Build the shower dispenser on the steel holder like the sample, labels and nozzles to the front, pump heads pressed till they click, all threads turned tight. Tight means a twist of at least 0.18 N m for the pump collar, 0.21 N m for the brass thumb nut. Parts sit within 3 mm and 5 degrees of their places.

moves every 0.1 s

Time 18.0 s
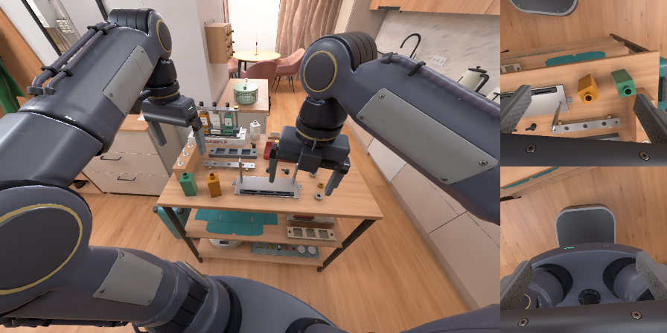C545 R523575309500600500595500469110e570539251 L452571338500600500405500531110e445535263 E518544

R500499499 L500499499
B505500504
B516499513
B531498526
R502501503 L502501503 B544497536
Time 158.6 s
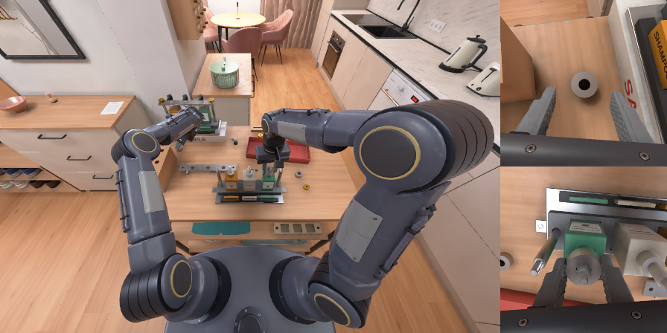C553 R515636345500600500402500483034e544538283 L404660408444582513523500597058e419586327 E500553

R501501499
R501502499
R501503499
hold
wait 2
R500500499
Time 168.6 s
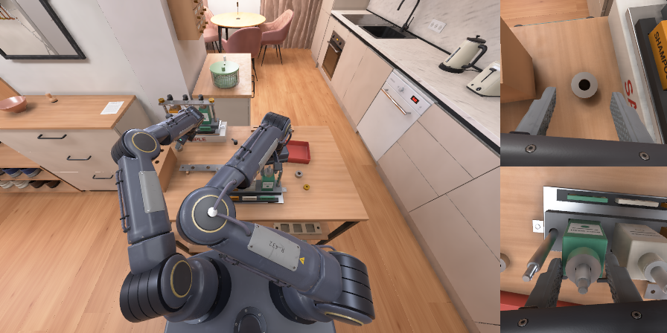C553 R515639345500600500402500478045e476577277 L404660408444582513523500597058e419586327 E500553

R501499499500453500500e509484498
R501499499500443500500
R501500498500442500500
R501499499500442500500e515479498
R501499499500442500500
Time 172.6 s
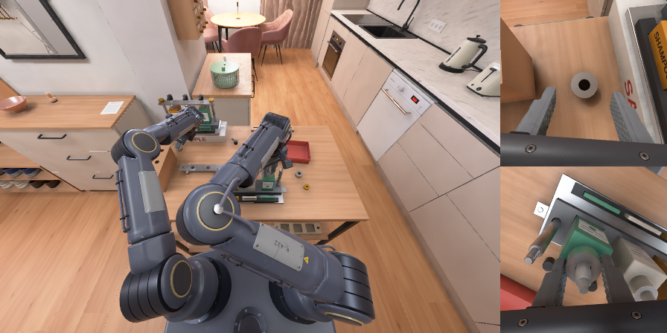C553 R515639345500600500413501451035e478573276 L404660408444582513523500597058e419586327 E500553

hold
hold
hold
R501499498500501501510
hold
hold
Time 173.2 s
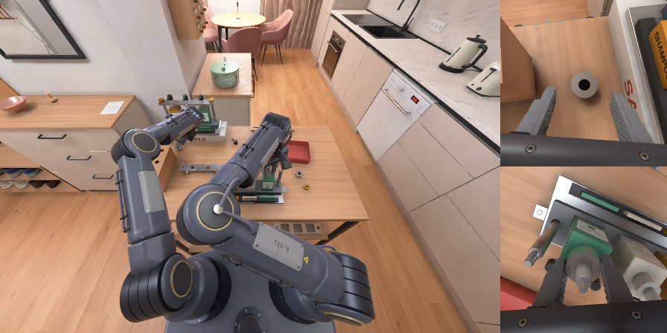C553 R515639345500600500412500453035e478573276 L404660408444582513523500597058e419586327 E500553

R501499498500501500500
hold
hold
hold
hold
R501492499 L496507501
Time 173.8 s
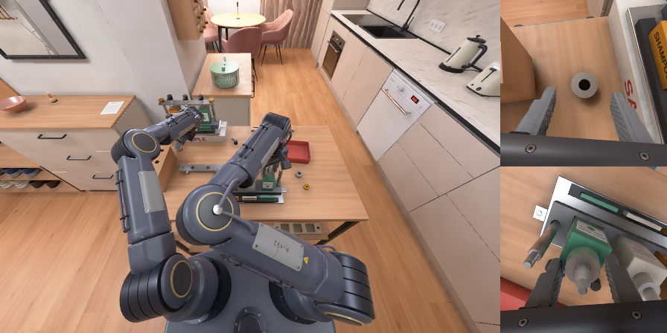C553 R515639345500600500411500454045e478573276 L404660408444582513523500597058e419586327 E500553

R501483499e503496501 L491515502
R501477500e504494500 L489519502
R501475499e505492500 L488518502
R501478499e505492500 L491515501
R501482499e504494501 L494510500
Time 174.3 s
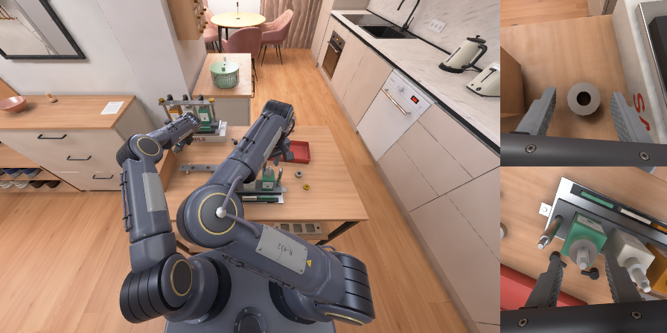C553 R515629345500600500411500454045e480570275 L398669409444582513523500597058e418593329 E500553

R502490499 L497505500
R501497499
L501499499
L501499499500500500469
L501498499
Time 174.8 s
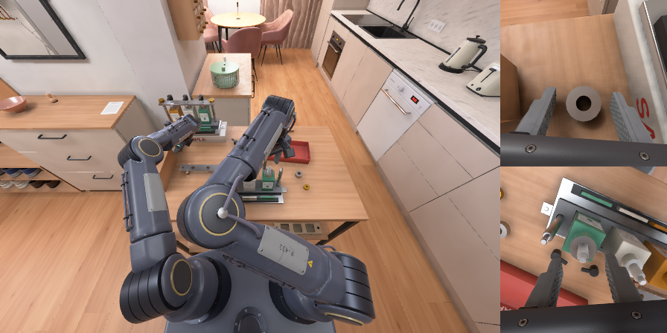C553 R515626345500600500411500454045e480569275 L397671410444582513523500597057e418594330 E500553

hold
hold
hold
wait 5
L503499498
hold
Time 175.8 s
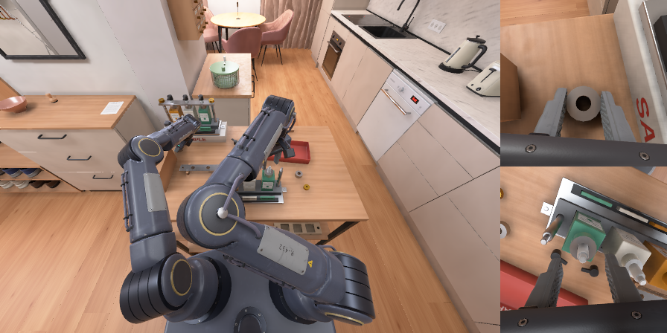C553 R515626345500600500411500454045e480569275 L397671410444582513523500597035e418594330 E500553

L502498499
hold
L501499499
R502499499500499500513 L501497499
R505497500499491501500 L501489497
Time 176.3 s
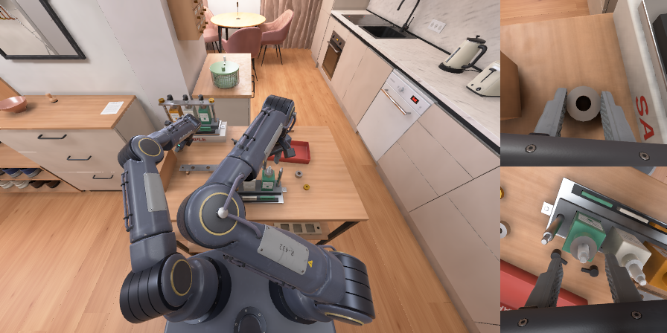C553 R515626345500600500412500452045e480569275 L398670410444582513523500597035e418594330 E500553

R508495502499482501500 L502478495500499500500
R512493504500472500500 L505465491500496500500e499484494
R514492505501464500500 L507456487500493500500
R516493506500459500500 L511450478500488500500
R517496507500456500500e521482509 L517450469500482501500
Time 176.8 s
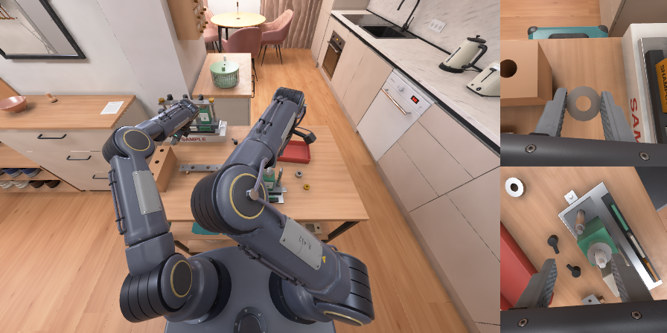C553 R522623349500600499458499409058e489560277 L401649402443582506509499600035e418582325 E500553

R517499507500455501500e521484509 L523460459499475501500
R517502507500454501500e522484508 L528471450499469500500
R518505507501454500500e524484509 L533478445499465500500
R518508506501454500500e524485509 L537483443499461500500
R517511506500454500500e524488511 L540486445499459500500
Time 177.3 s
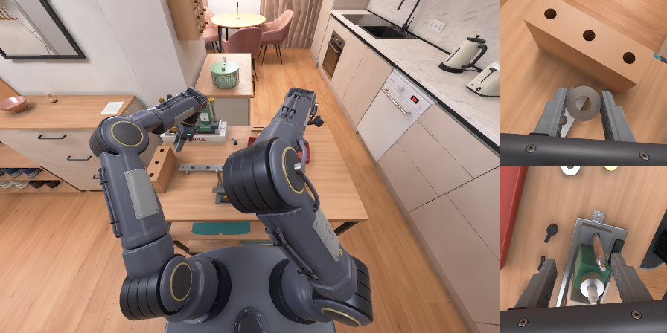C553 R531626353500600499542500409058e501551281 L418636375450582471449500586035e421570320 E500553

R517514507500455500500e525490513 L542486447499457500500e508486492
R516516507500455501500e525492513 L545486451500455500500
R517517506500454501500e525493514 L547485455500453500500
R517518506501455500500e525495514 L547485462499453499500
R517519507501454500500e525497515 L548485468499453499500
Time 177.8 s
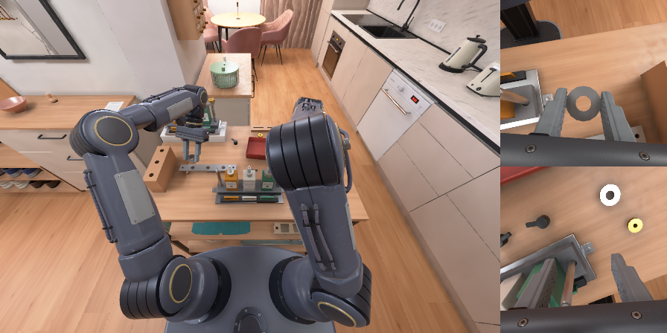C553 R540636357500600499596500473058e515546288 L442628351489582444402499519035e422562313 E500553

R517520507501454500500e525499517 L549486474499453499500
R517520507500454500500e525500517 L550487480500453499500
R517521507500454500500e526502518 L550489487500452500500
R516521507501455500500e525504517 L547491493500454500500
R516522507501455500500e524505517 L543494498500457499500
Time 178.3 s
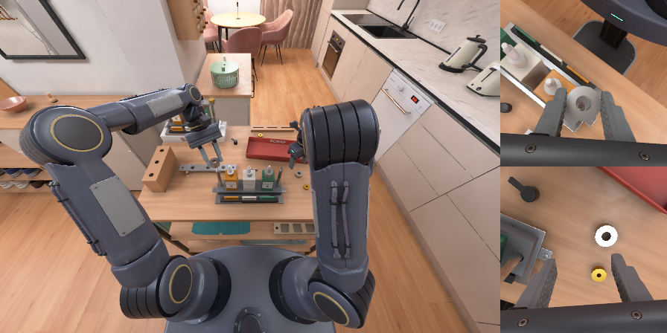C553 R548647362500600500583500556058e529546297 L467622344534582455421499439035e420552301 E500553

R516523506500455500500e524507518 L537498501500462499500
R515523506500458500500e522508518 L528504502500471499500
R514522505500463501500e519509516 L518510502500482500500
R510517504501472501500 L508516501500491500500
R507512502501480500500 L502519500
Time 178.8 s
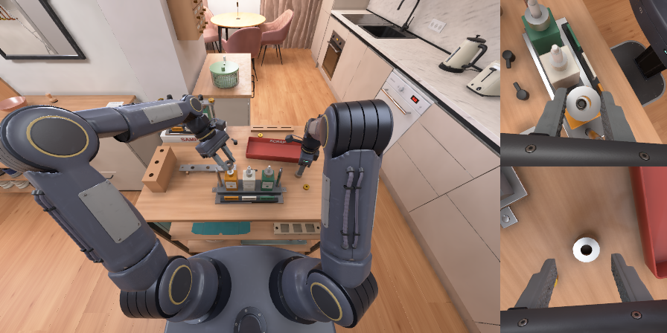C553 R555659365499600500530501595058e540551305 L478627345549582471450499414035e420548295 E500553

R504506500500489500500 L500513499
R501501499500497500500
R500499499
hold
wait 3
L499500500
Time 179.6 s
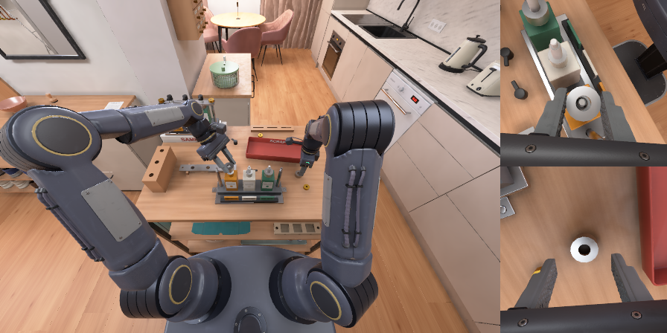C553 R556660365500600500524501597058e542551306 L478629345549582471450500414035e420548296 E500553

hold
hold
hold
L502504498
L503508498501500500500
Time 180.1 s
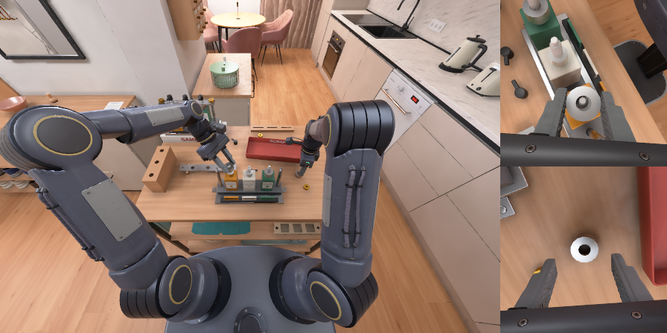C553 R556660365500600500524501597058e542551306 L478630345549582471450500414035e420549297 E500553

L502506499
hold
hold
hold
L500503499
L500506499
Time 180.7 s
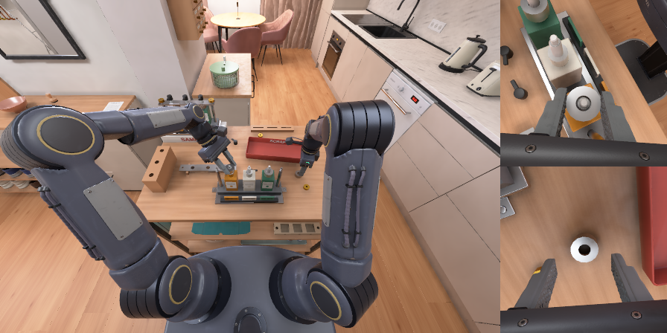C553 R556660365500600500524501597058e542551306 L478633345549582471450500414035e420549298 E500553

L500506499
L500505499
hold
L500501498
L500501498
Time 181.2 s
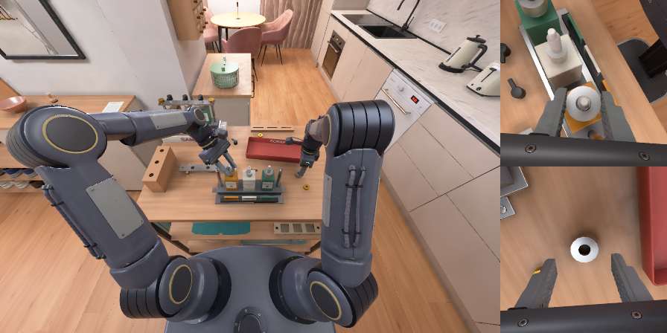C553 R556660365500600500524501597058e542551306 L478635345549582471450500414035e420550299 E500553

L500502499
L500502499
hold
hold
L499500499
L499498499
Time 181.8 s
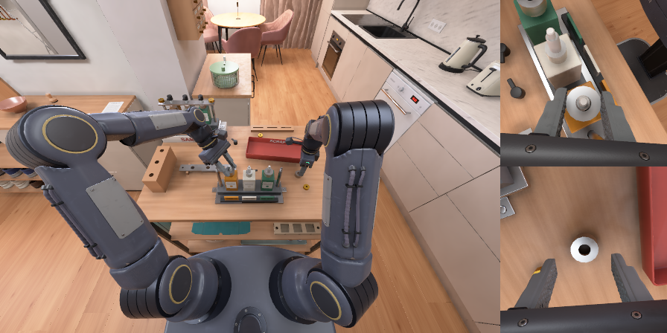C553 R556660365499600499524501597058e542551307 L478635345550582471450500414035e420550299 E500553

hold
hold
L500501499
L500503499
hold
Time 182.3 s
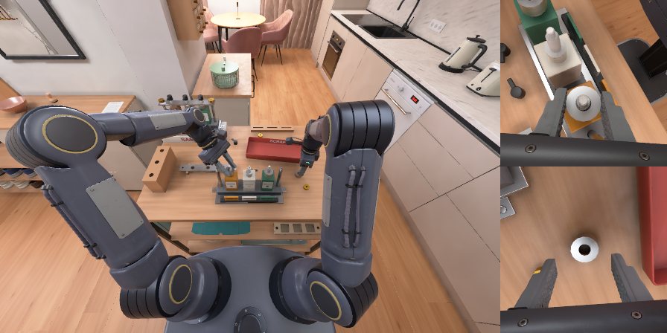C553 R556660365500600500524501597058e542551307 L478635345550582471450501414035e420550299 E500553

hold
L501500500
L501498500
hold
hold
L500501498
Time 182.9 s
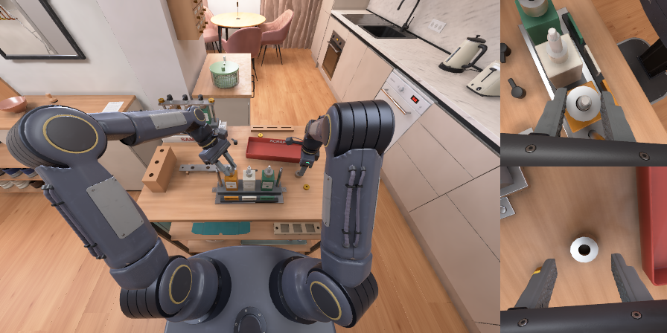C553 R556660365500600500524501597058e542551306 L478635345549582471450500414035e420550299 E500553

L500503499
L500502499
hold
hold
L500500499
L500502499500500500510
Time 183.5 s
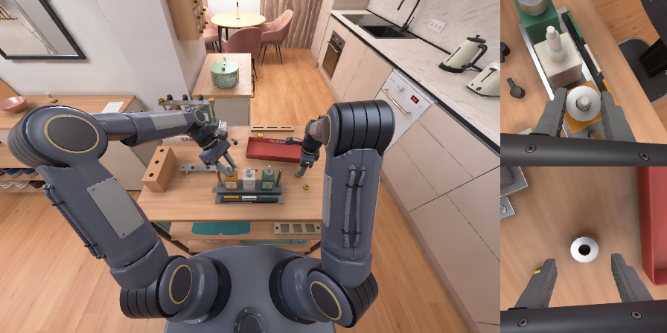C553 R556660365500600500524501597058e542551306 L478636345549582471450500414035e420550299 E500553

hold
hold
hold
hold
hold
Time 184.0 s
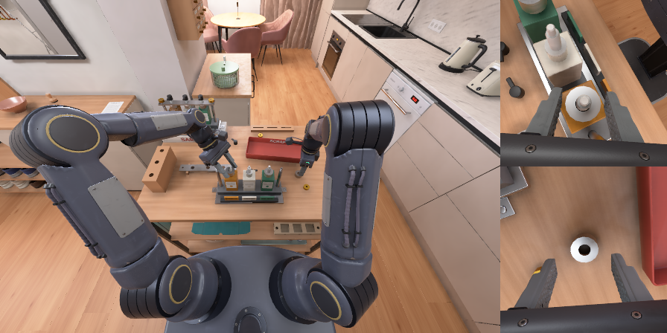C553 R556660365500600500524501597058e542551306 L478637345549582471450500414045e420550299 E500553

L500499499500499502500
L500500500500493508500
L500501500500487516500
L500501499501481522500
L499501500503476526500
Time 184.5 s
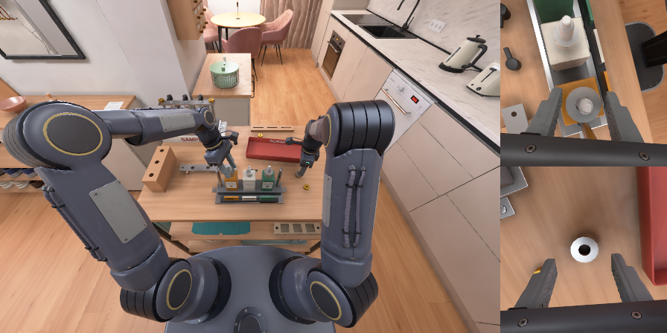C553 R556660365500600500524501597058e542551306 L478637345531593481472490404045e426546296 E500553

L498500501506474525500
L497500500507474523500
L497500499507478519500
L498500500507483514500
L499500499504490508500
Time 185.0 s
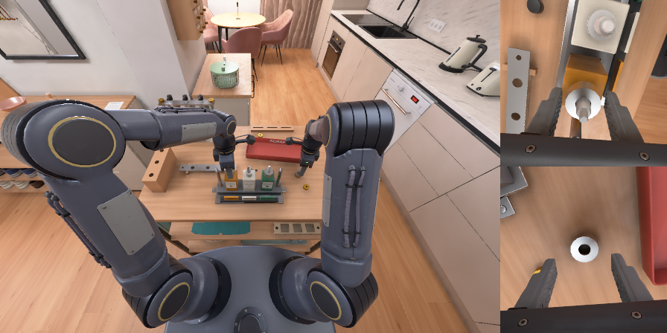C553 R556660365499600500524501597058e542551307 L477638346501600500513500401045e438540289 E500553

L500499499
hold
hold
L500499499500500500460
L500499499500500500460
L500500499500500500460
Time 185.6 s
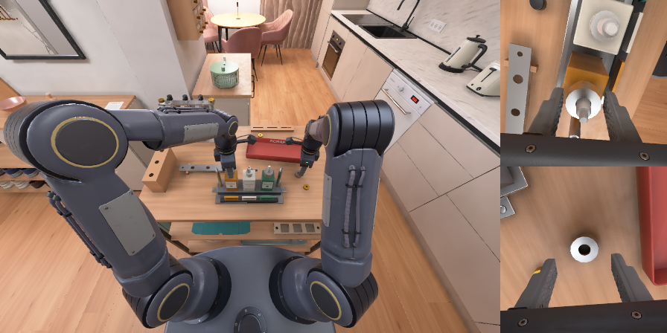C553 R556660365499600500524501597058e542551307 L477637346500600500515500401035e439540289 E500553

L500500499500500500465
L500500498500504500500
L500500498500525500500
L499500498500547500500
L499500499500556500500
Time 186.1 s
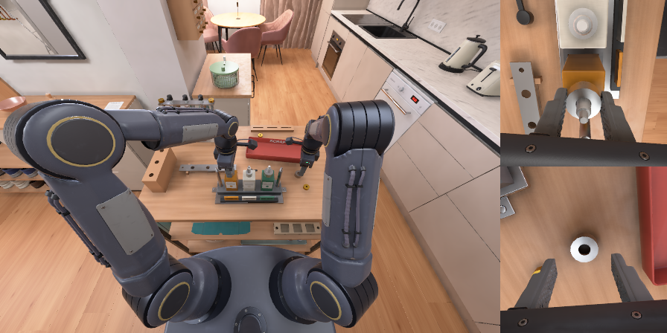C553 R556660365499600500524501597058e542551307 L477638346500600500478500402035e437540290 E500553

L499500499500558500500
L499500499500560500500
L500500499500560500500
L500500499500559500500
L500500499500558500500
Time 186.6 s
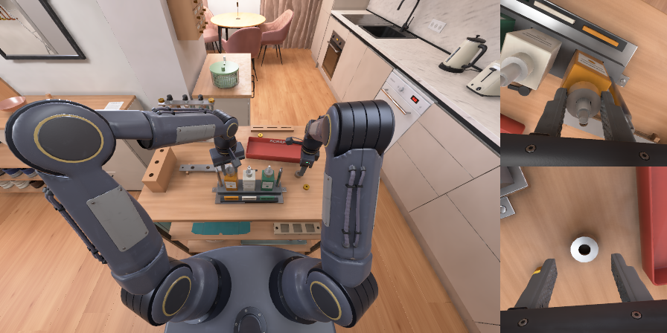C553 R556660365499600500524501597058e542551307 L477638346500600500403500476035e432543292 E500553

L500500499500558500500e487508509
L500500499500558500500
L500500499499559500500
L500500499500558500500
L500500499500560500500
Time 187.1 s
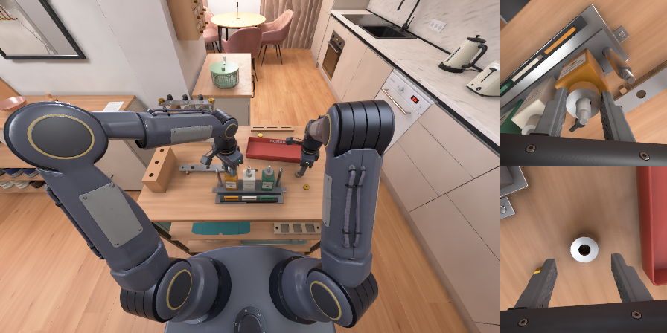C553 R556660365499600500524501597058e542551306 L476638346500600500436500577035e425546296 E500553

L500500499500558500500
L500500498500558500500
L500500498500560500500
L500500498499559500500
L500500498499559500500e488513511
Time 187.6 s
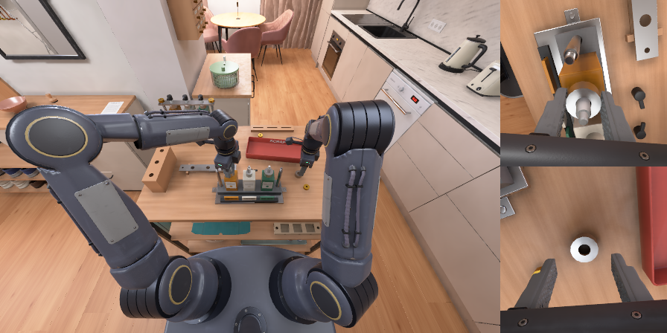C553 R556660365499600500524501597058e542551306 L476638346500600500541500591035e420550299 E500553

L500500498499558500500
L500501498500558500500
L500501498500559500500
L500500498499559500500
L499501498499559500500
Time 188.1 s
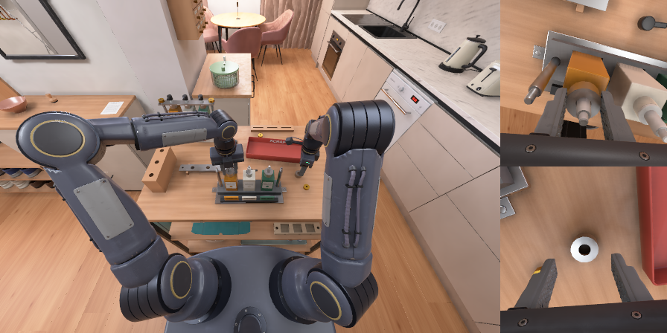C553 R556660365499600500524501597058e542551306 L476638345500600500600500505035e414557304 E500553

L500501499500555500500e489516511
L500500499500535500500
hold
hold
hold
L500500498500500500510
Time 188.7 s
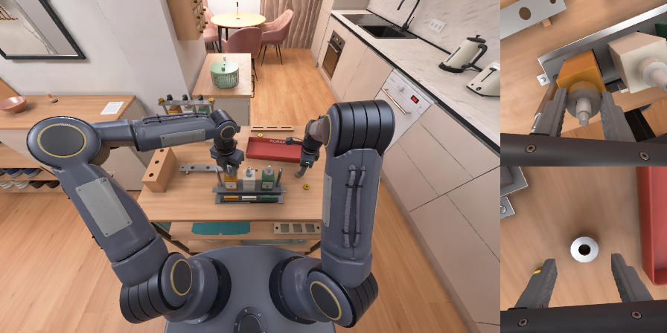C553 R556660365499600500524501597058e542551306 L476638345500600500589500454035e411561307 E500553

hold
hold
hold
hold
hold
L500499499500487500500
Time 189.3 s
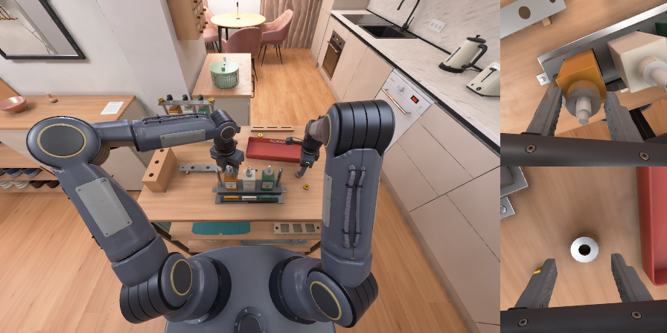C553 R556660365500600500524501597058e542551306 L476639345500600500589500454045e411561307 E500553

L500499499500464500500
L500499499500448500500
L500499499500444500500
L500499499500442501500
L500499499500442501500
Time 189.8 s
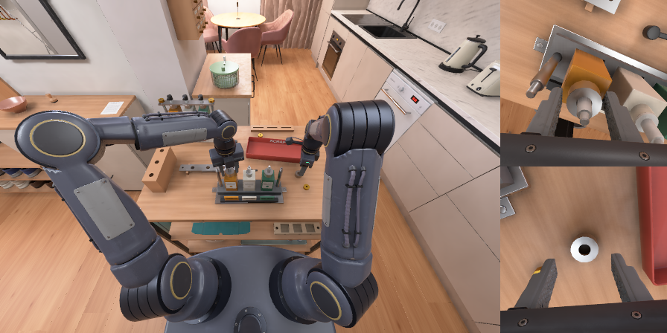C553 R556660365500600500524501597058e542551306 L476639345500600499591500541045e416554302 E500553

L500499499501442500500e509492494
L500500499501442500500
L500500499500442500500
L500499499500443500500
L500499499500442500500
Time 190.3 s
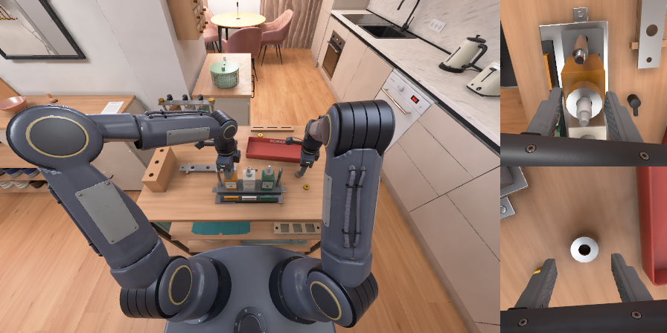C553 R556660365500600500524501597058e542551306 L476638345500600500505500600045e421549298 E500553

L500499499500443500500
L500499499500442500500
L500499499500443500500
L500499499500443500500
L500500499500443500500
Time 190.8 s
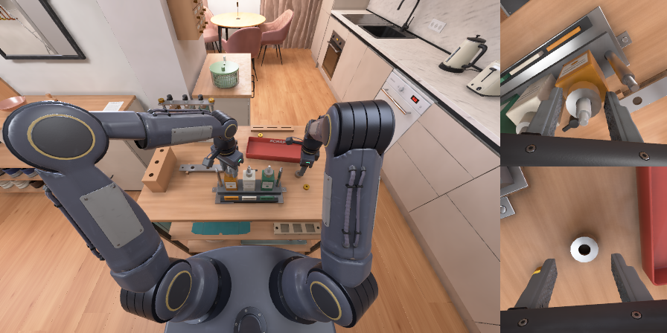C553 R556660365500600500524501597058e542551306 L476638345500600500414500551045e427545295 E500553

L500500499500442500500e508496497
L500499499500442500500
L500499499500456500460
L500499499500478500460
L500499499500495500460
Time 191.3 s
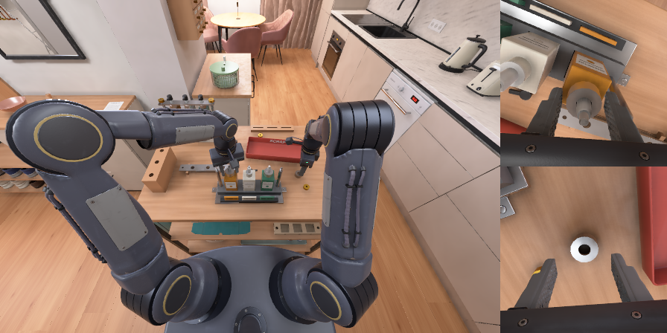C553 R556660365499600500524501597058e542551306 L476638345500600500405500470045e431543293 E500553

hold
hold
L500500499500500500490
L500500499500513500490
L500500499500536500490
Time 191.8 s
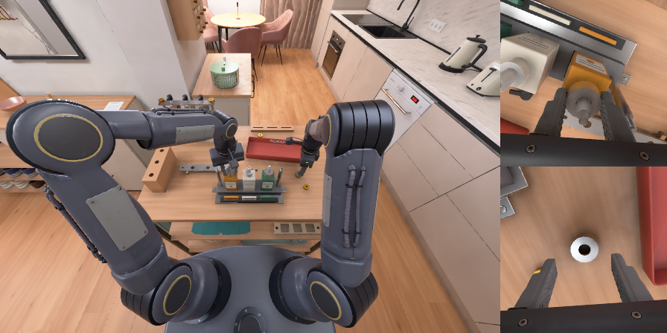C553 R556660365499600500524501597058e542551306 L476638346500600500403500477035e431543293 E500553

L499500498500551500500
L499500498500556500500
L500500498500557500500
L500500499500557500500
L500500499500558500500
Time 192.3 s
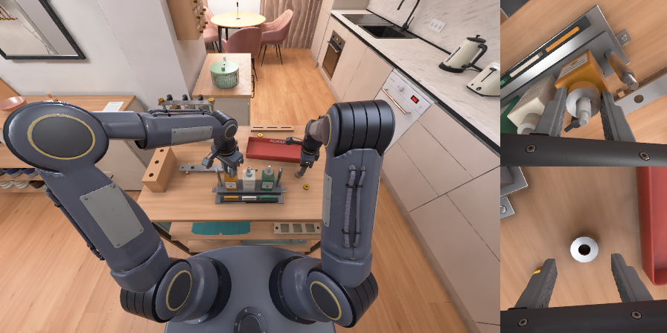C553 R556660365499600500524501597058e542551306 L476638345500600500429500571035e426546296 E500553

L500500498500557500500e488509509
L500500498500557500500
L500500499500557500500
L500500499499556500500
L500500498499556500500
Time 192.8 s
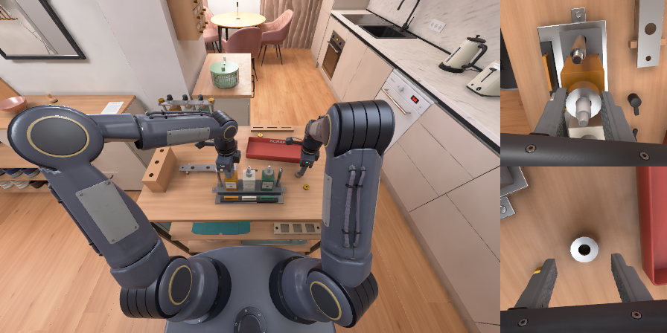C553 R556660365499600500524501597058e542551306 L476639346500600500529500596035e420550300 E500553

L500500498500556500500
L500500498500556500500
L499500498499557500500e488514511
L499500498499557500500
L500500499499557500500
